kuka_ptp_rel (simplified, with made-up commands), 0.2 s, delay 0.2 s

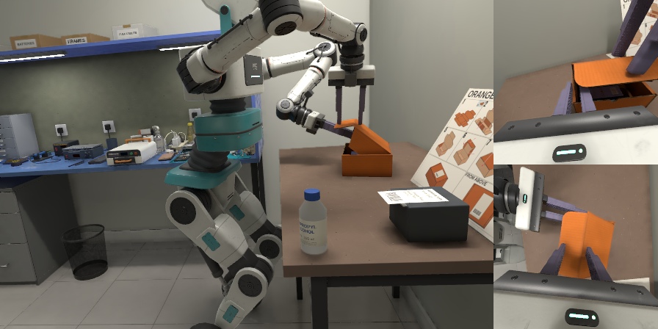R joints 114 23 -108 92 -58 68 -27, 453 -11 164, -5 28 -96, 100 -1 -5, 52. L joints 101 11 -134 135 -163 103 140, 461 87 98, 92 0 -39, 0 -100 1, 18. Torso joints 270. Base. Camera 492 -1135 303, -32 92 -23, 95 31 -8

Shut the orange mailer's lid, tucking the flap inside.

R: PTP_REL {A1 -0.06, A2 -0.05, A3 -0.02, A4 -0.11, A5 0.01, A6 0.01, A7 -0.06}
R: GRIP(51.7)
L: PTP_REL {A1 -0.56, A2 -0.29, A3 0.96, A4 2.84, A5 2.51, A6 4.86, A7 2.07}
